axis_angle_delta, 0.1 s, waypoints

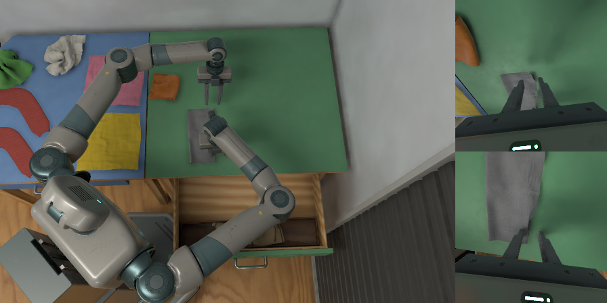R 551 15 838, 0 0 -100, 76 -65 0, 40. L 686 179 886, -27 -17 -95, 75 -65 -10, 39. Base. Camera 191 -387 2357, 24 23 -94, 71 -71 1

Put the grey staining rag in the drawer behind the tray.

right position: 0.0 -1.6 0.1; rotation: 0.73 0.66 0.19 0.3
left position: 0.0 0.0 0.0; rotation: -0.35 0.94 -0.04 0.5
base: 0.0 0.0 0.0
